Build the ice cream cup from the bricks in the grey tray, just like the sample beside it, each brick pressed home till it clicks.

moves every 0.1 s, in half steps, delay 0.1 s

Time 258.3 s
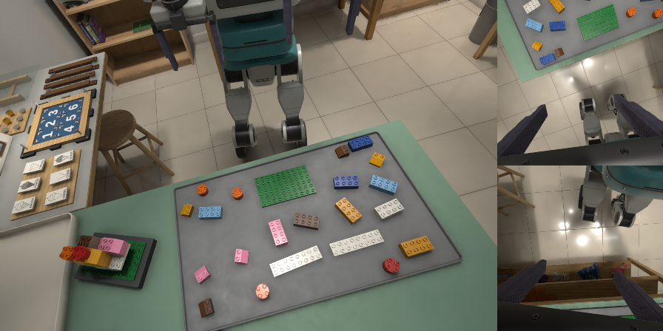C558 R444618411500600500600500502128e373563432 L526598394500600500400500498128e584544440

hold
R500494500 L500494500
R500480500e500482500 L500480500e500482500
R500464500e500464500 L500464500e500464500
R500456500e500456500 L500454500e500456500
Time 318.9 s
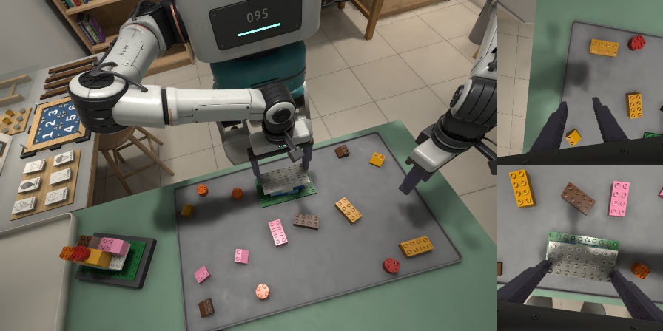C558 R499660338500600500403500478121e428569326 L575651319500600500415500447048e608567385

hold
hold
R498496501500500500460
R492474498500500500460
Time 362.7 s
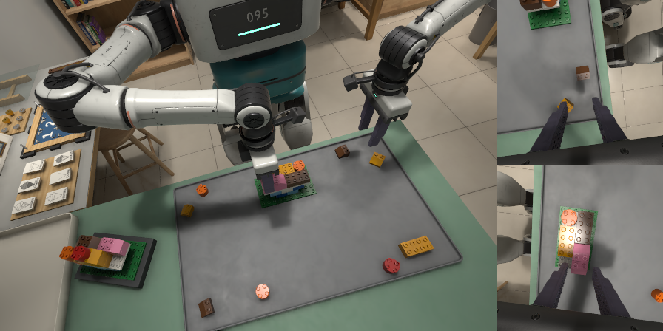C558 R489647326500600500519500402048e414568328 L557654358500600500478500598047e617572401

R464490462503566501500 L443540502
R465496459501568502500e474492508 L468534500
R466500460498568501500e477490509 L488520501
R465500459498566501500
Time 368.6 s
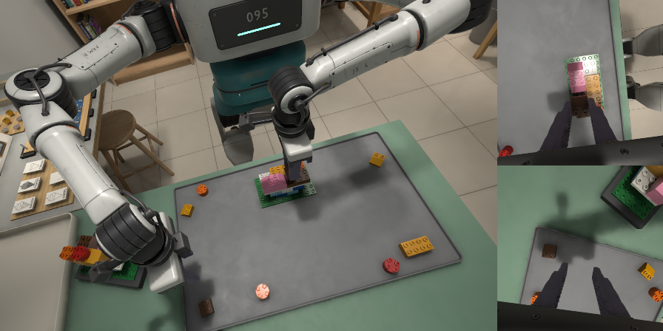C558 R444651276500600501463499593048e397569332 L505645331500600500478500598030e574566358

L498522501
L497518499
L497512499
L499510498
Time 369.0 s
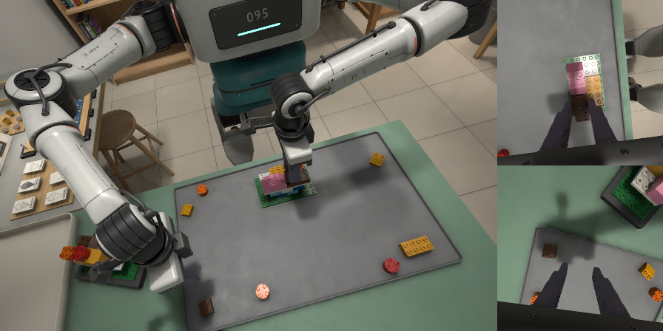C558 R444651276500600501463499593048e397569332 L505650331499600499477500597030e574568358

L500508500
L500508500
L500512500
L500516500
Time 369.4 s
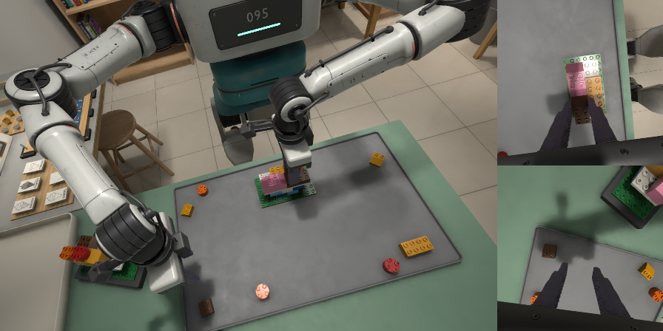C558 R444651276500600501463499593048e397569332 L505651331499600500477500597030e574569358

L500520500
L500522500
hold
hold
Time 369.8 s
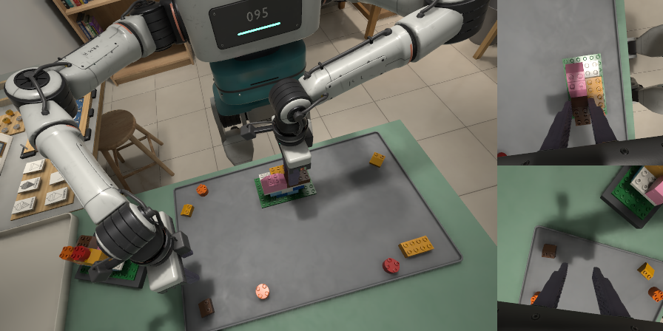C558 R444651276500600500463500593048e397569332 L505652331500600500477500597030e573570357

L500512500
L500504500501500502514
L500502500
hold
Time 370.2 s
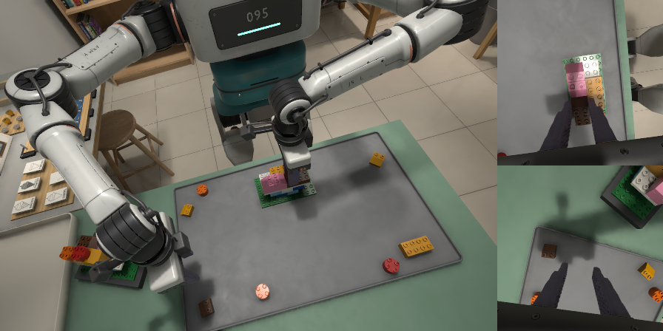C558 R444651276500600501463499593048e397569332 L505652331500600500478500597030e573570357

hold
R502502496 L502494499500500500535
R506514474 L505472497500496500500e504476507
R510526447 L515450494500490500500e512470511
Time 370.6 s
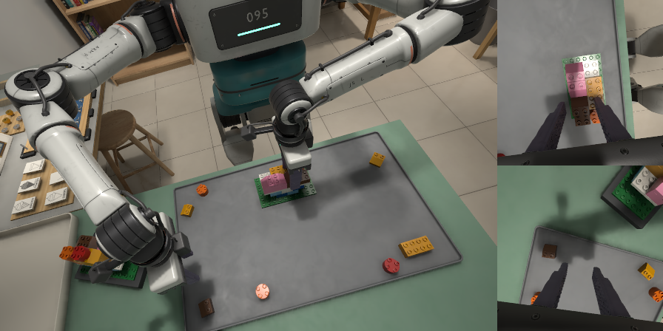C558 R444651275500600501463499593048e398569332 L505652331500600500477500597065e574570357

R516534431 L541458486500474500500e532476519
R519538424 L569476477500458500500
R515540437 L588490469500446500500
R510540457 L596498466500440500500
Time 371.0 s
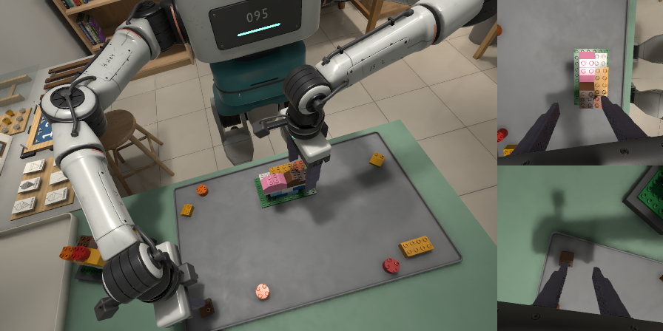C558 R447658262500600501463499593048e413577327 L513644328500600500459500591079e580565361

R503528476 L600506466502438499500
R500512490 L602512465502436499500e549506532
L602514465500436500500e543504531
L602514465499436498500e536504529
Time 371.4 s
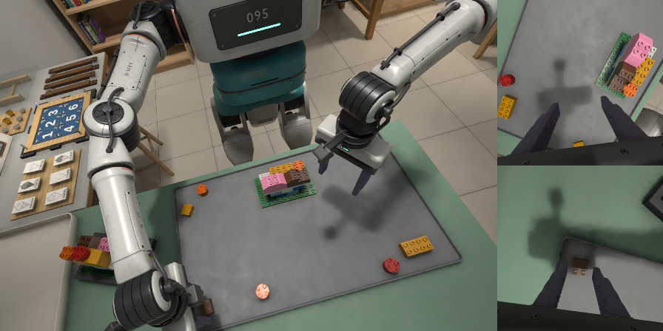C558 R448664256500600501463499593048e424584325 L535645320499600500422499563079e592566369

L603514464499436498500e531508525
L602514465499438498500e526512521
L600516466500438500500e520512515
L597514465500440500500
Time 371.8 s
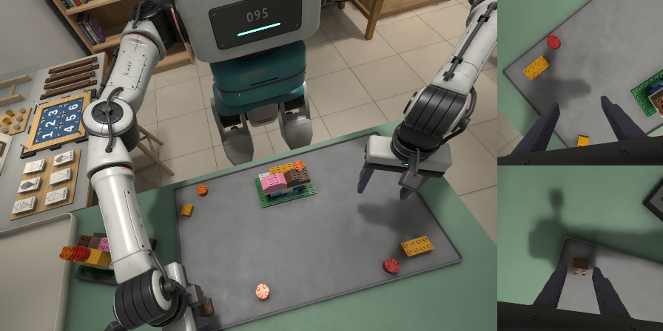C558 R448664256500600501463499593048e423584325 L558648313500600500402500519079e599568374

L586512470499448498500
L567510478501458497500
L543506485499472498500
hold
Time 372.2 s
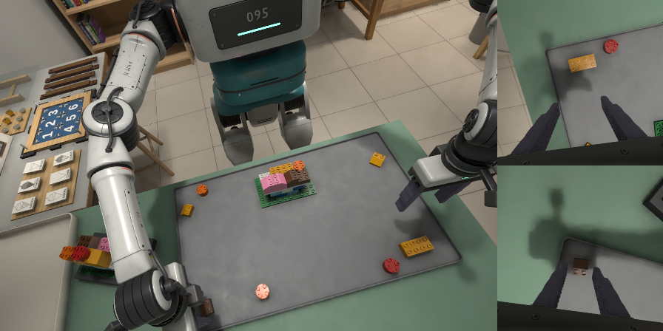C558 R448664256500600501463500593048e423583325 L576651307500600500402500479079e602571376

hold
hold
hold
R501516502
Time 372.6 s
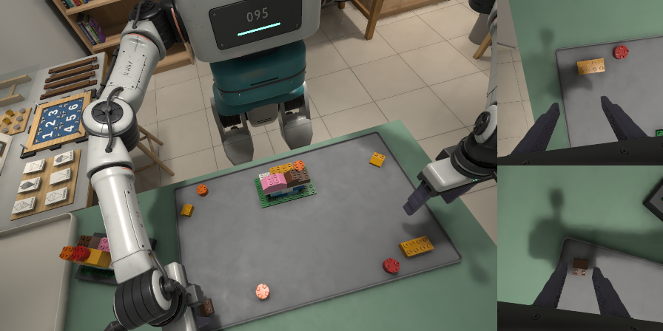C558 R448664256500600501463499593048e423583325 L578651306500600500403500474079e602571376

R503528501
R501534502
R500528500
R500518500
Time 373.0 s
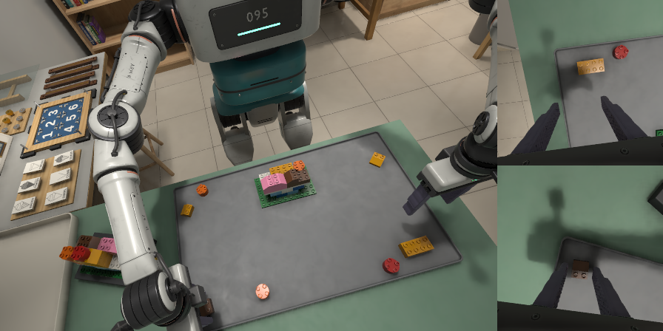C558 R449669256500600501463499593048e424586325 L578651306500600500403500474079e602571376

hold
L502500499
R500500500
R500500500500500500460
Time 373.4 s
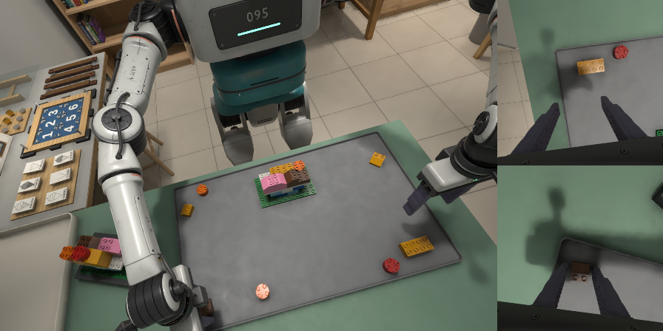C558 R449671256500600501463499593048e425588325 L579651306500600500403500475079e602571376

R500500500500500500460
R500500500500500500460
R500500500500500500461
hold
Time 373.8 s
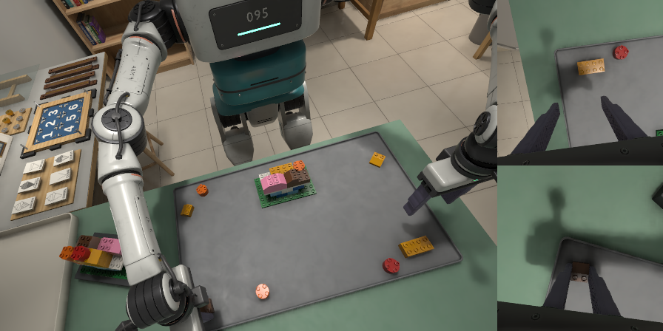C558 R449671256500600501463499593031e425588325 L579651306500600500403500475079e602571376

hold
R501496502500498500500
R506474508500490500500
R514450517500480500500
R529452536500460500500
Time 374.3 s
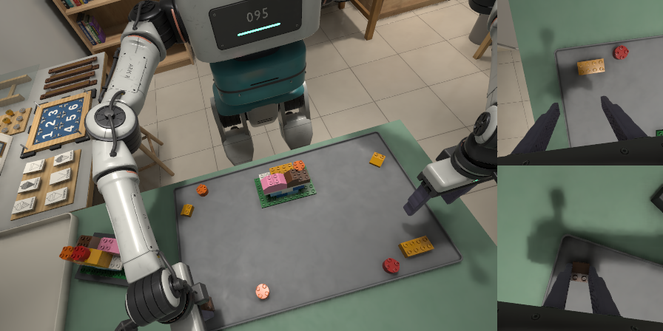C558 R449667257500600500458500591031e423586325 L579651306500600500403500475079e602571376

R546466553500442500500
R552474562500432500500
R552476562502432499500
R553476561502432499500
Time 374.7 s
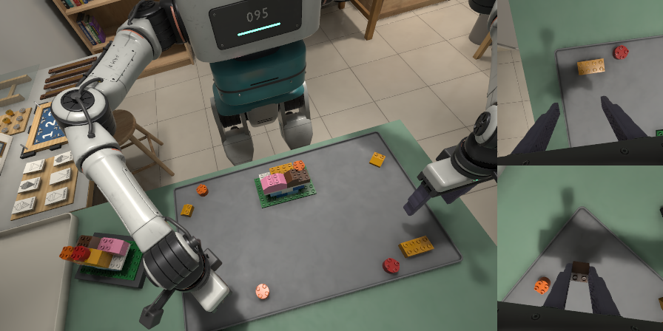C558 R459659268499600499423500564031e414577326 L579651306500600500403500475079e602571376

R553476561502432499500
R552476562502432499500
R552474562502432499500
R553476561503432501500
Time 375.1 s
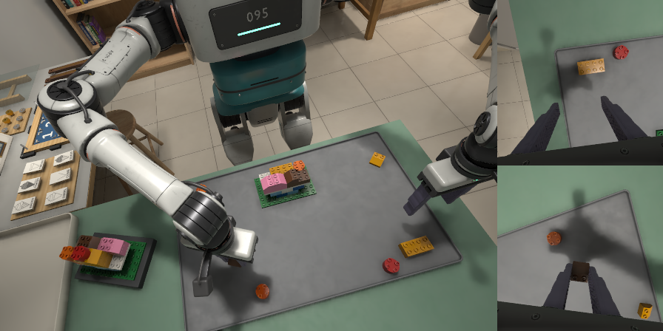C558 R470654282500600499402500518031e412572327 L579651306500600500403500475079e602571376

R553476561501432502500e517480500
R553476561500432500500e517480500
R552476562502432499500e519484499
R552474562502432499500
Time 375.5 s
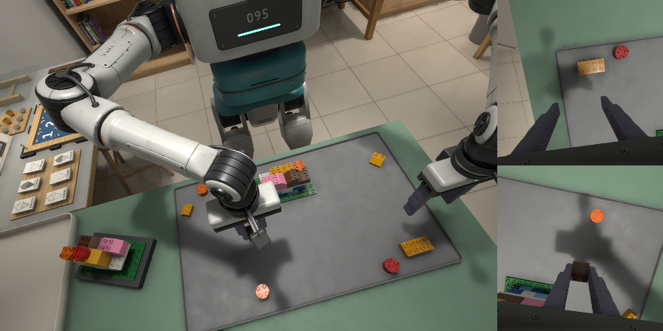C558 R482649295500600499406499466031e415568327 L579651306500600500403500475079e602571376

R552476562502432499500
R553476561500432500500
R553478561500432500500
R550486560501432502500
